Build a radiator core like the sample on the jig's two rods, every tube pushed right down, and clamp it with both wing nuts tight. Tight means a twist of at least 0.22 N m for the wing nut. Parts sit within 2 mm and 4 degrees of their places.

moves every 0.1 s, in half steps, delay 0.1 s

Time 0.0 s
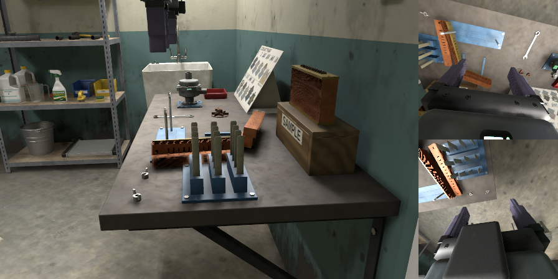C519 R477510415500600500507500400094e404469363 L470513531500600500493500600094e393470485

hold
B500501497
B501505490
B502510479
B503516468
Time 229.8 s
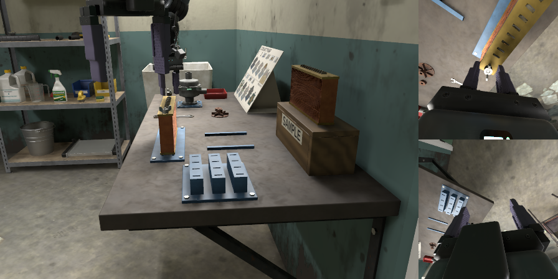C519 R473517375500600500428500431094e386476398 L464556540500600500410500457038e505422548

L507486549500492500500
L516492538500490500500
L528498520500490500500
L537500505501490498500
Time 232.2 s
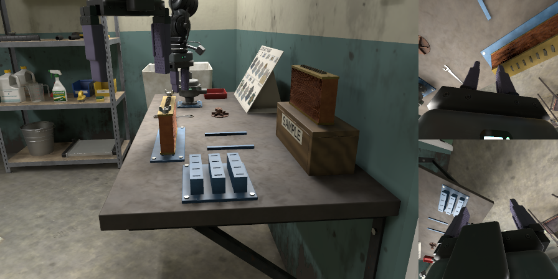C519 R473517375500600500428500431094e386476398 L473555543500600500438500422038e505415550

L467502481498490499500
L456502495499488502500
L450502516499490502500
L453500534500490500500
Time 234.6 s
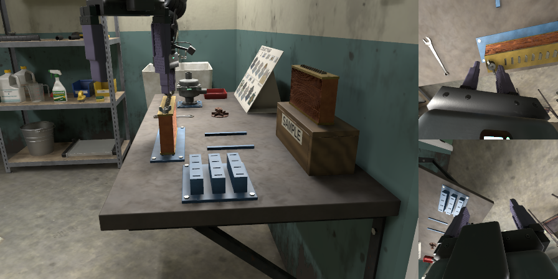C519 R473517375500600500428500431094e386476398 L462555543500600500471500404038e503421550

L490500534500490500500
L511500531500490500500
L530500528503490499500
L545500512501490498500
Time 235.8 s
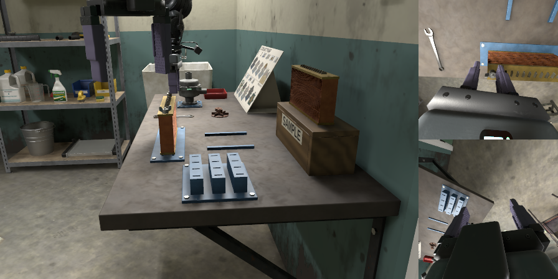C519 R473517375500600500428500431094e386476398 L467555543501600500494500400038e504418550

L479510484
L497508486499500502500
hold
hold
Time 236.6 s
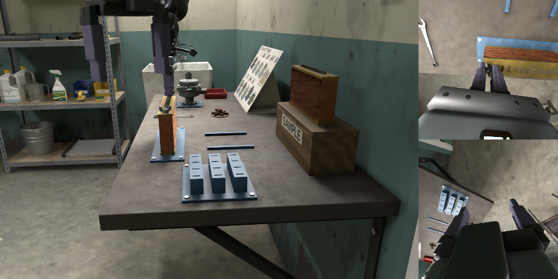C519 R473517375500600500428500431094e386476398 L464557541500600500496500400016e504422549

L498500499500506500500
L498500499500538500500
L498500499500572500500
L498500499500586500500
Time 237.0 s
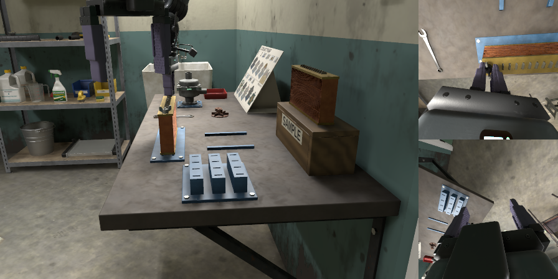C519 R473517375500600500428500431094e386476398 L464557541500600500476500403016e504422549

L500500500500590500500
L500500500500590500500
L500500500500590500500
L500500500500590500500
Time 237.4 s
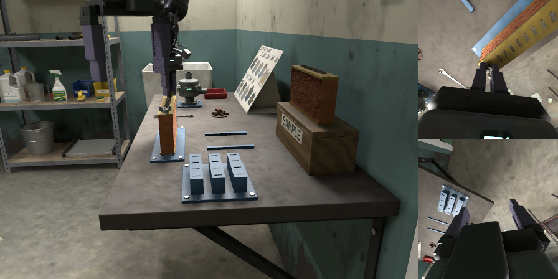C519 R473517375500600500428500431094e386476398 L464557540500600500420500441016e504422548

L500500500500590500500
L500500500500592500500
L500500500500586500500
L500500500500554500500
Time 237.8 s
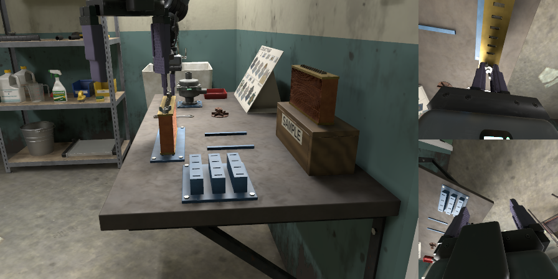C519 R473517375500600500428500431094e386476398 L464557540500600500400500504016e504422548

hold
hold
hold
L500500500500506500520
hold
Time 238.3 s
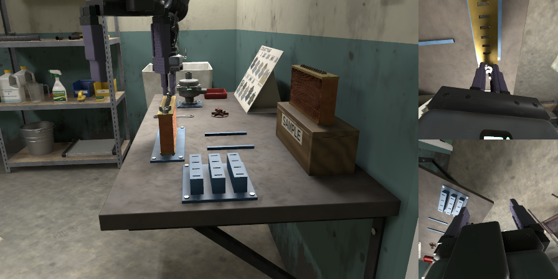C519 R473517375500600500428500431094e386476398 L464557540500600500402500519016e504422548

hold
hold
L500500500501502498500
hold
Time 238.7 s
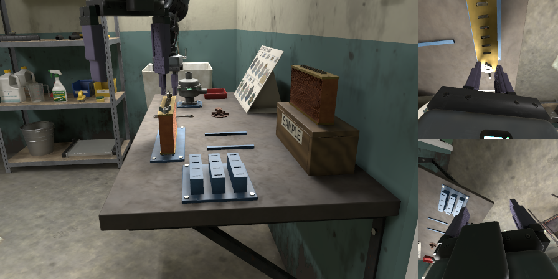C519 R473517375500600500428500431094e386476398 L464557541500600500402500520036e504422548

L500494500
L500486500
L502470501500500500508
L502450501
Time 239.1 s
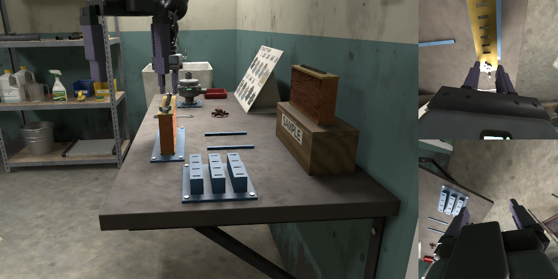C519 R473517375500600500428500431094e386476398 L464555540500600500402500520036e505421548

L500430500500500500516
L500416500
L500416500500500500521
L500426500
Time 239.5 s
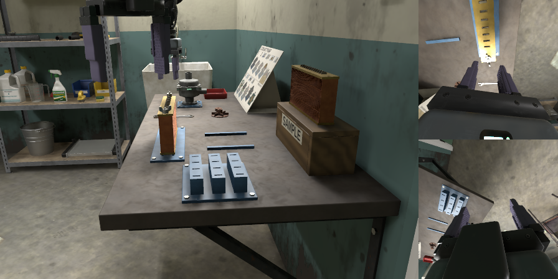C519 R473517375500600500428500431094e386476398 L464541540500600500402500520051e504407553

L500444500
L500464500
L498482499
hold
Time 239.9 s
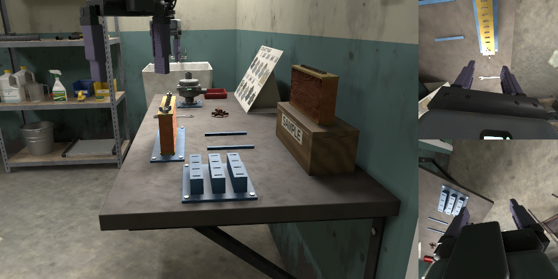C519 R473517375500600500428500431094e386476398 L464528540500600501402500520058e502393556

L500500500499500502503
hold
hold
hold
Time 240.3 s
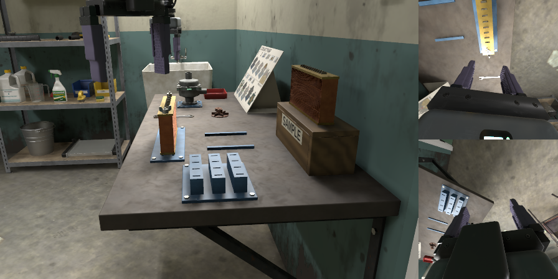C519 R473517375500600500428500431094e386476398 L464527540500600500402500520058e501392556

L500500500500500500503
hold
hold
hold
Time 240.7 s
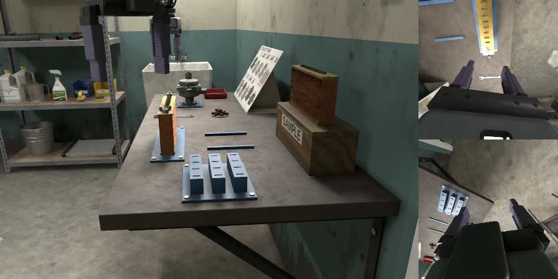C519 R473517375500600500428500431094e386476398 L464527540500600500402500520061e501392556

hold
hold
hold
hold
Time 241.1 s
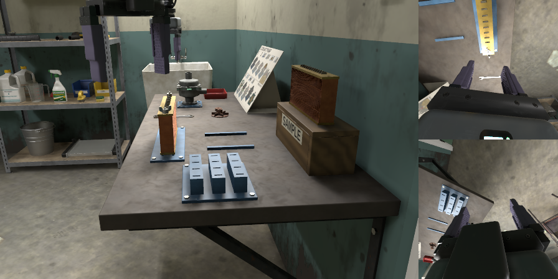C519 R473517375500600500428500431094e386476398 L464527540500600500402500520061e501392556

hold
hold
hold
hold
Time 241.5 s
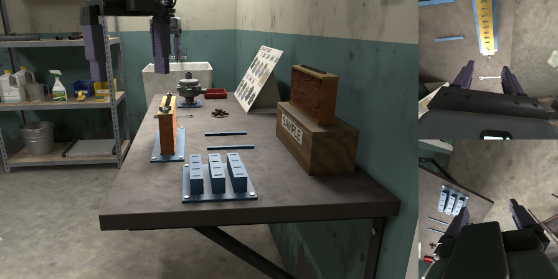C519 R473517375500600500428500431094e386476398 L464527540500600500402500520061e501392556

done
